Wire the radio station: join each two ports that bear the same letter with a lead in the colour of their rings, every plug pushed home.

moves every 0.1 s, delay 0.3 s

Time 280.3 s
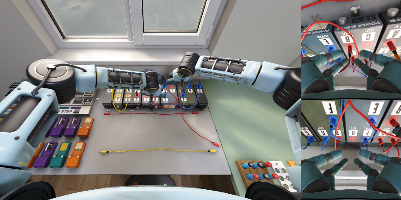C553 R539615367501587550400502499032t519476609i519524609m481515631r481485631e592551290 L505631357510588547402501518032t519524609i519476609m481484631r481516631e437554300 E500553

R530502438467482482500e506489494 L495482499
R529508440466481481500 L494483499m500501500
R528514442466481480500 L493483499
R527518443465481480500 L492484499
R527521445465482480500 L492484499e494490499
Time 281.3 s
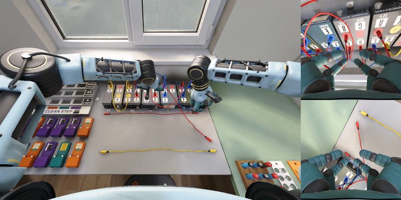C553 R562617319537591483420523445032t519476609i519524609m481515631r481485631e601546284 L501618357510588547402501518032t519524609i519476609m481483631r481516631e430546299 E500553

R528535453467482481500 L488487499
R529538454470484482500 L487487499
R527539461478488487500 L488488499
R524537469486492492500 L489490499
R517531480493496496500 L491493499
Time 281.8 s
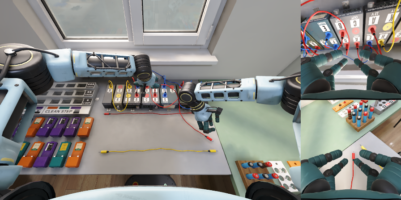C553 R574630300566564460442509419032t519476609i519524609m481515631r481485631e595553288 L497613357510588547402501518032t519524609i519476609m481484631r481516631e426543298 E500553

R510524489 L494495499
R504514496 L496497499
hold
R500502499
hold
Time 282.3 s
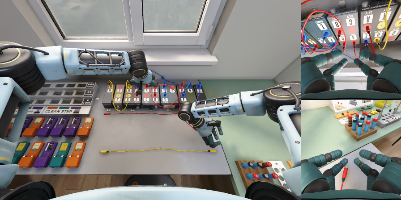C553 R582642290575550456450500414032t519476609i519524609m481515631r481485631e592563289 L493610358510588547402501518032t519524609i519476609m481484631r481516631e422541297 E500553

hold
R498495501
R496492505500501500500
R493491511500506500500
R490493517500512500500
R489497521500514500500
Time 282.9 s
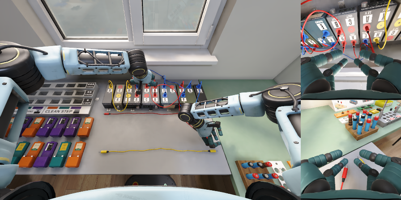C553 R582643290575550457450500414032t519476609i519524609m481515631r481485631e592564289 L493610358510588547402501518032t519524609i519476609m481484631r481516631e422541297 E500553

R489501520500513500500
R491505515500509500500
R494507509
R497506504
hold
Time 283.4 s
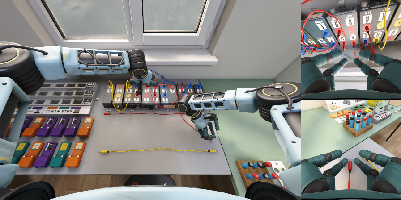C553 R578642297568550446438500422032t519476609i519524609m481515631r481485631e588565291 L493610358510588547402501518032t519524609i519476609m481484631r481516631e422541297 E500553

hold
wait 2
R501502498
R503506496501500500500
R504512495
R503517496e494508500
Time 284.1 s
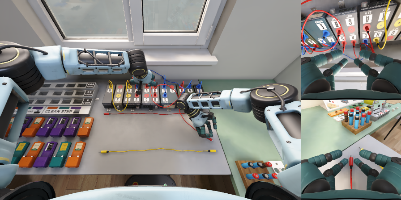C553 R577644299566550444435500424032t519476609i519524609m481515631r481485631e586567291 L493610358510588547402501518032t519524609i519476609m481484631r481516631e422541297 E500553

R502519497e491509501
R501517498
R500513498
R500509499
hold
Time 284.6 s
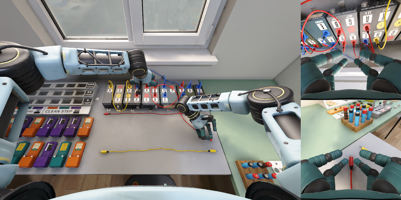C553 R578648298566550444435500424032t519476609i519524609m481515631r481485631e585569291 L493610358510588547402501518032t519524609i519476609m481484631r481516631e422541297 E500553

R500502499
hold
hold
Rr500499500
Rm500492499r500509499
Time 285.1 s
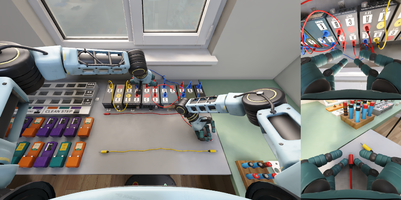C553 R579652298566550444435500424032t519476609i519524609m481515631r481485631e583571291 L493610358510588547402501518032t519524609i519476609m481484631r481516631e422541297 E500553

Rm500483495r500516495
Rr500516496
Rm499486496r500511497
Rm499487496r500511496
Rm498487496
Rm498488496
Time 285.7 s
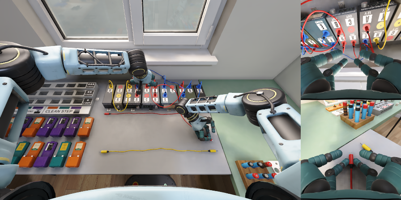C553 R579652298566550444436500424032t519476609i519524609m481513631r481489631e583571292 L493610358510588547402501518032t519524609i519476609m481484631r481516631e422541297 E500553

Rm498488496
Rm498489496
Rm498489496
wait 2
R501499499
R501496499
R500490500
R498485501
R496482502
R495482502
R496485502
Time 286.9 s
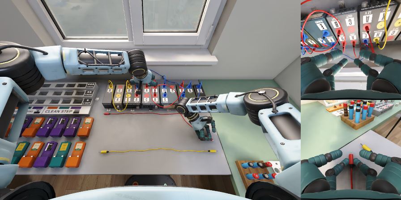C553 R579650298566550444436500424032t519476609i519524609m481513632r481489632e583571291 L493610358510588547402501518032t519524609i519476609m481484631r481516631e422541297 E500553

R497489501
hold
R499496500
hold
hold
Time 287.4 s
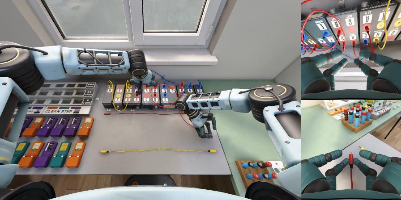C553 R577645299566550444436500424032t519476609i519524609m481513632r481489632e585567292 L493610358510588547402501518032t519524609i519476609m481484631r481516631e422541297 E500553

hold
R497494502
R493486506501501501500
R487473515505503503500
R482463523511506505500
R479458529519509509500e513468499
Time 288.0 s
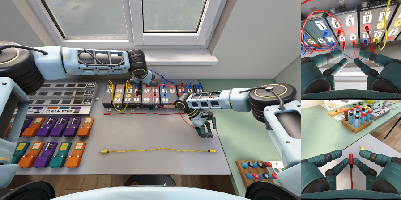C553 R577644299566550444435500424032t519476609i519524609m481513632r481489632e585567292 L493610358510588547402501518032t519524609i519476609m481484631r481516631e422541297 E500553

R479459531526512512500e518465496
R479463532531515514500
R480466533533516516500
R480469534533516516500
R479471535533516516500
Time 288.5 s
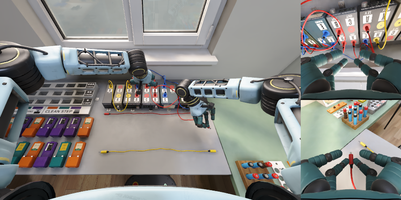C553 R570631309557565449429507430032t519476609i519524609m481513632r481489632e589558292 L493610358510588547402501518032t519524609i519476609m481484631r481516631e422541297 E500553

R478473536534516516500
R478475537534516516500
R477478539534516516500
R477480541534516516500e514493488
R476483542534516516500e510495491
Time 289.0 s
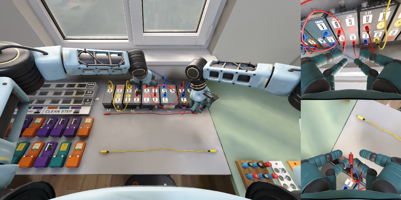C553 R562620323531592476413518454032t519476609i519524609m481513632r481489632e598548286 L493610358510588547402501518032t519524609i519476609m481484631r481516631e422541297 E500553

R475485544534516517500
R474489546534515517500
R473493550533514516500
R471500556527512513500
R470509561519508509500
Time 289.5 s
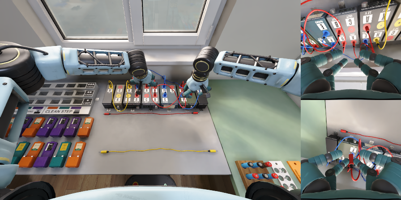C553 R552613341510598517402513482032t519476609i519524609m481513632r481489632e604546282 L493610358510588547402501518032t519524609i519476609m481484631r481516631e422541297 E500553

R471526559511505505500e459517529
R475542552506502502500
R482553538
R489555524
R494545512
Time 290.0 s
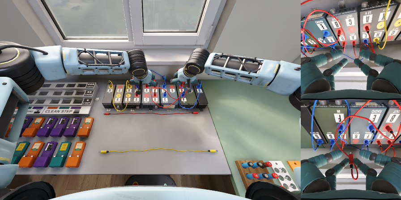C553 R541613364499588547400499500032t519476609i519524609m481513632r481489632e597550288 L493610358510588547402501518032t519524609i519476609m481484631r481516631e422541297 E500553

R498532504
R499520500
R500511499
R500506499
hold
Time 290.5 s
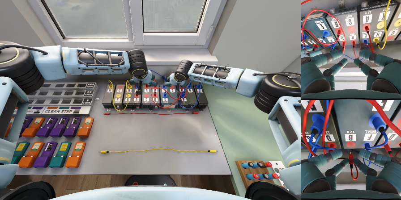C553 R536631375499587549400498501032t519476609i519524609m481513632r481489632e585559293 L493610357510588547402501518032t519524609i519476609m481484631r481516631e422541297 E500553

hold
hold
hold
hold
R500504498501500501500
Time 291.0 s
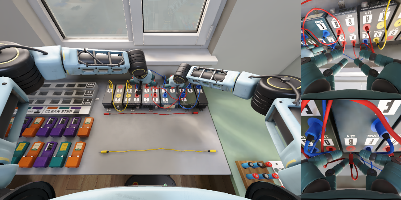C553 R536635376499587550400499500032t519476609i519524609m481513632r481489632e584561293 L493610357510588547402501518032t519524609i519476609m481484631r481516631e422541297 E500553

R500507498502500502500
R500510498
R500510498
R500508497501500501500
R500506496
R499505497
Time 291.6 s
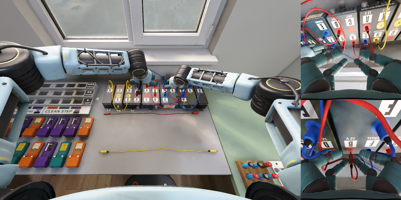C553 R536637375498586551400498500032t519476609i519524609m481513632r481489631e585562293 L493610358510588547402501518032t519524609i519476609m481484631r481516631e422541297 E500553

R499504499
R500504500
R502504501
R503503500
R504503498
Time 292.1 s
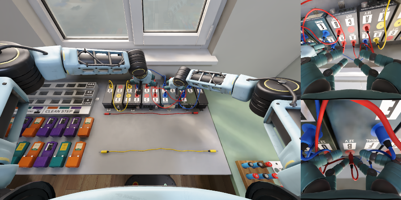C553 R536638375498586551400497500032t519476609i519525609m481513632r481489631e584563293 L493610358510588547402501518032t519524609i519476609m481484631r481516631e422541297 E500553

R503503498
R501503498
hold
hold
hold
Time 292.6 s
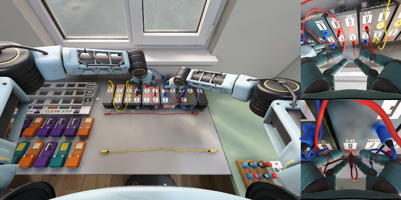C553 R536638376498586551400497500033t519476609i519525609m481513632r481489631e584563293 L493610358510588547402501518032t519524609i519476609m481484631r481516631e422541297 E500553

R502502498
R503500498
R503500497
R503501496
R500502497e498499501
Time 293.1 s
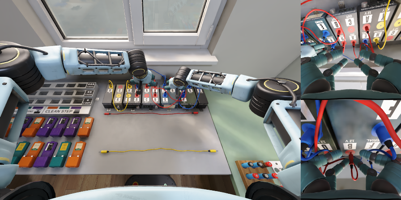C553 R536638376498586551400497500033t519476609i519525609m481513632r481489631e584563293 L493610358510588547402501518032t519524609i519476609m481484631r481516631e422541297 E500553

R499502499
R500502501
R502503503
R504503501
R505503498
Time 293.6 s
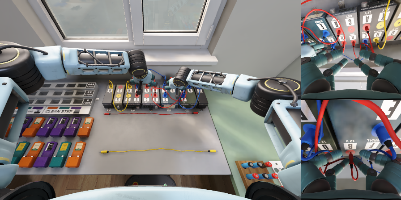C553 R536638375498586551400497500032t519476609i519525609m481513632r481489631e585563293 L493610358510588547402501518032t519524609i519476609m481484631r481516631e422541297 E500553

R503503497
R501503497
R500503498
hold
hold
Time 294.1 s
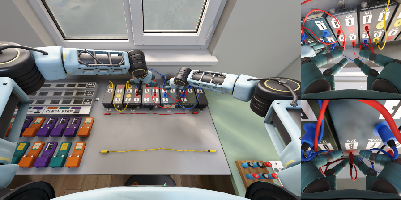C553 R537638376497586551400497500032t519476609i519525609m481513632r481489631e585563293 L493610358510588547402501518032t519524609i519476609m481484631r481516631e422541297 E500553

R501501498
R501499498
R500495498
R500493499
R499492499
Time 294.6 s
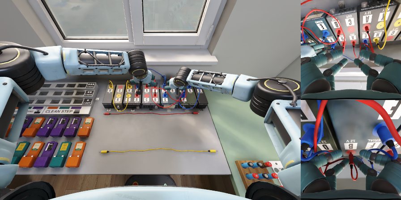C553 R536638376498586551400497500032t519476609i519525609m481513632r481489631e584563293 L493610358510588547402501518032t519524609i519476609m481484631r481516631e422541297 E500553

R499493499
hold
hold
R500498499
hold
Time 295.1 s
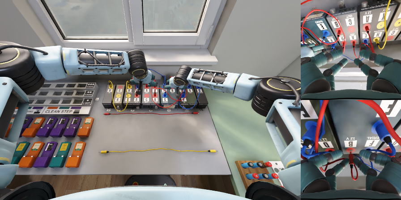C553 R536636375497586551400497500032t519476609i519524609m481513632r481489631e585562293 L493610357510588547402501518032t519524609i519476609m481484631r481516631e422541297 E500553

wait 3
R499501498
R500504498500500501500
R500506498
R500507499
R500505498
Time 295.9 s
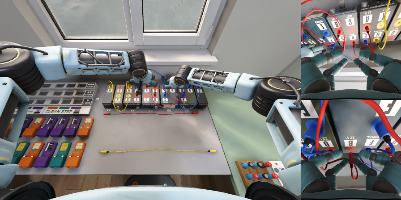C553 R536636375497586551400497500032t519476609i519524609m481513632r481489631e585561293 L493610357510588547402501518032t519524609i519476609m481484631r481516631e422541297 E500553

R499504497
R498503497
R498502499
R499502501
R501502502
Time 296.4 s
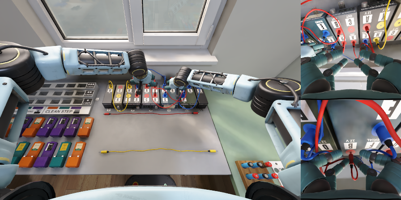C553 R536638375497586551400496500032t519476609i519524609m481513632r481489631e585563293 L493610358510588547402501518032t519524609i519476609m481484631r481516631e422541297 E500553

R502502500
R503502499
R502502498
R500502498
hold
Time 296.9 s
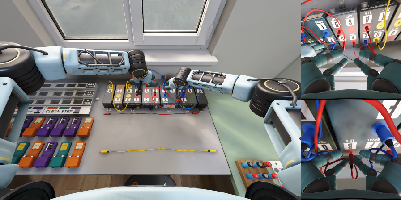C553 R536638376496586551400496500033t519476609i519525609m481513632r481489631e584563293 L493610358510588547402501518032t519524609i519476609m481484631r481516631e422541297 E500553

hold
hold
hold
R499502498500500499500
hold
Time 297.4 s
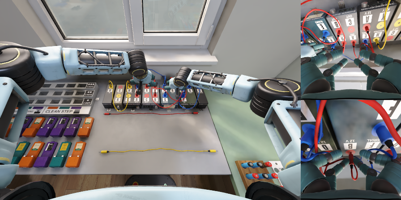C553 R536638375497586551400496500033t519476609i519525609m481513632r481489631e585563293 L493610358510588547402501518032t519524609i519476609m481484631r481516631e422541297 E500553

R499502497
R499503498
R498503499
R499503501
R500502502
R502502500
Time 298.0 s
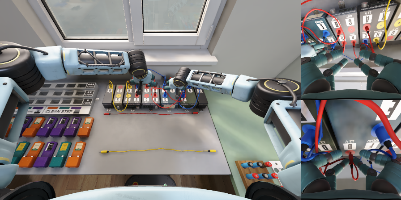C553 R536638375497586551400496500033t519476609i519525609m481513632r481489631e584563293 L493610358510588547402501518032t519524609i519476609m481484631r481516631e422541297 E500553

R503502499
R502502498
R500502498
hold
hold
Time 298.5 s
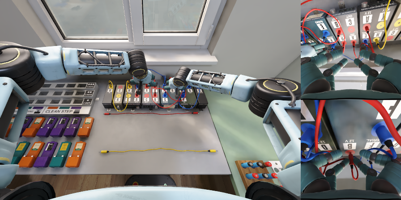C553 R536638376497586551400496500033t519476609i519525609m481513632r481489631e584563293 L493610358510588547402501518032t519524609i519476609m481484631r481516631e422541297 E500553

hold
Rm500492497r500509496
Rm500484491r500515491
hold
Rr500515492
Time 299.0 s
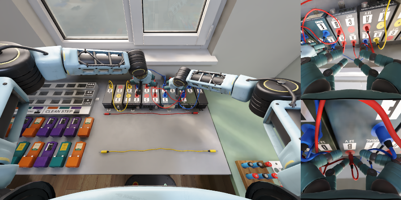C553 R536638376497586551400496500033t519476609i519525609m481513632r481489631e584563293 L493610358510588547402501518032t519524609i519476609m481484631r481516631e422541297 E500553

Rm500484493
hold
hold
hold
hold
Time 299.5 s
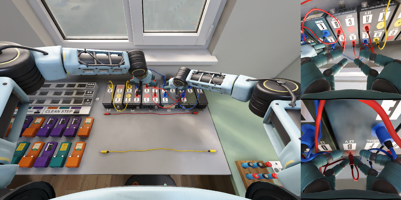C553 R536639375497586551400496500033t519476609i519525609m481513631r481490630e584563293 L493610358510588547402501518032t519524609i519476609m481484631r481516631e422541297 E500553

R501502499501500502500
R501503499501500503500
R501503497500500504500
hold
R499504497
R498504499
R499504501
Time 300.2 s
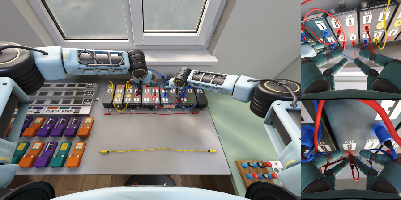C553 R536639375495586551400494501033t519476609i519525609m481513631r481490630e585564293 L493610358510588547402501518032t519524609i519476609m481484631r481516631e422541297 E500553

R501503502
R502503501
R503503499
R502503498
R500503498
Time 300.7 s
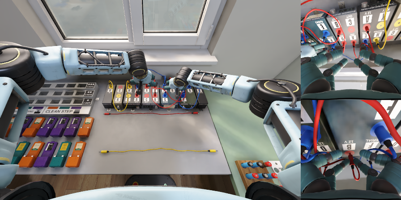C553 R535639376494586551400493501033t519476609i519525609m481513631r481490629e585564293 L493610358510588547402501518032t519524609i519476609m481484631r481516631e422541297 E500553

R500502498
R500500498
hold
hold
hold
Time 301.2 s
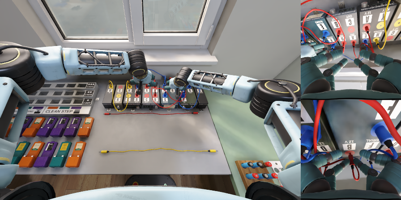C553 R536639376494586551400493501033t519476609i519525609m481513631r481490629e585564293 L493610358510588547402501518032t519524609i519476609m481484631r481516631e422541297 E500553

R501502499500500503500
R501504499500500506500
R502504497
R502504496500500504500
R500505497
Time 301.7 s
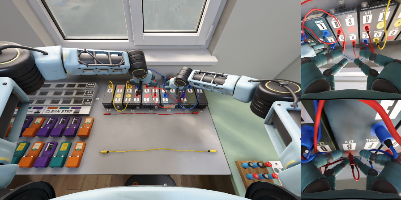C553 R536639375493586550400492501033t519476609i519525609m481513631r481490629e585564292 L493610358510588547402501518032t519524609i519476609m481484631r481516631e422541297 E500553

R499505499
R499504501
R501504502e496500502
R503504501
R503504499
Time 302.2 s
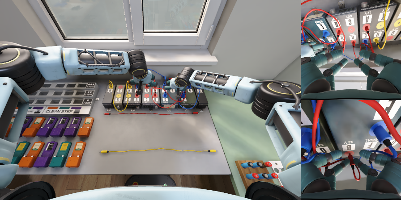C553 R536639375490586550401488501033t519476609i519524609m481513631r481490629e587564292 L493610358510588547402501518032t519524609i519476609m481484631r481516631e422541297 E500553

hold
R501504498
R501502498
R500500498
hold
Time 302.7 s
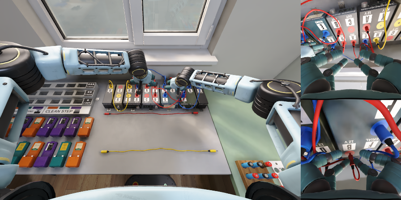C553 R536639376490586550401488501033t519476609i519524609m481513631r481491629e586564292 L493610358510588547402501518032t519524609i519476609m481484631r481516631e422541297 E500553

hold
R501501498500500501500
hold
hold
hold
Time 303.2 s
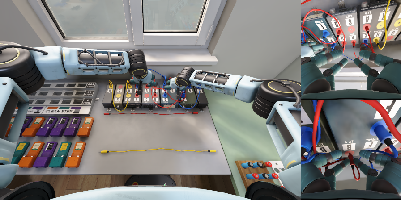C553 R536639375490586550401488501032t519476609i519524609m481513631r481491629e586563292 L493610358510588547402501518032t519524609i519476609m481484631r481516631e422541297 E500553

R501502499500500503500
R501504499500500504500
R501505498499500504500
R501505496
R500505497
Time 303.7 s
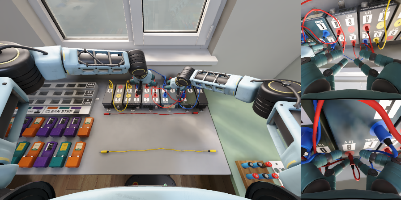C553 R536639375489586550401487501032t519476609i519524609m481513631r481491629e587563292 L493610358510588547402501518032t519524609i519476609m481484631r481516631e422541297 E500553

R499505499500500502500
R499505501
R501505502
R502505501
R503505499
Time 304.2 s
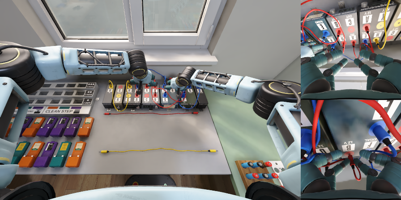C553 R536639375487586549401484501032t519476609i519524609m481514631r481491629e587564292 L493610358510588547402501518032t519524609i519476609m481484631r481516631e422541297 E500553

R502504498
R500504497
R500502497
R500500498
hold
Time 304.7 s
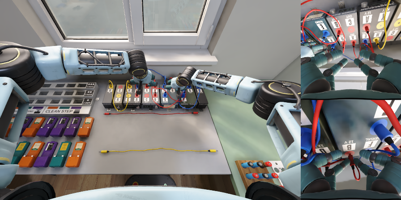C553 R536639376486586549401484501032t519476609i519524609m481514631r481491629e587564292 L493610358510588547402501518032t519524609i519476609m481484631r481516631e422541297 E500553

hold
R500500498
hold
hold
hold
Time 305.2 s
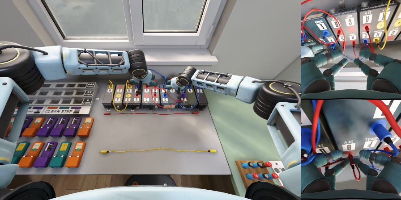C553 R536639375486586549401484501032t519476609i519524609m481514631r481491629e587564291 L493610358510588547402501518032t519524609i519476609m481484631r481516631e422541297 E500553

R501501497
R501502496
R502502495
R502503494
R501503496
R499503498
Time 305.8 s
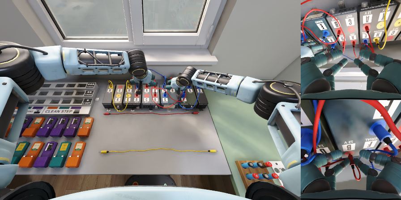C553 R536639375486586549401483501032t519476609i519524609m481514631r481491629e588564291 L493610358510588547402501518032t519524609i519476609m481484631r481516631e422541297 E500553

R500503500
R501503501
R502503500
R503503499
R502503498
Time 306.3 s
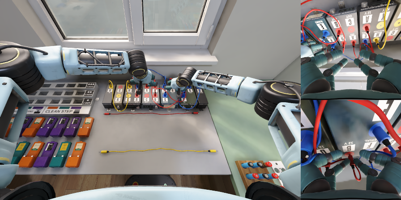C553 R536639375486586549401484501032t519476609i519524609m481514631r481491629e588564291 L493610358510588547402501518032t519524609i519476609m481484631r481516631e422541297 E500553

hold
R501503498
hold
hold
R500503498
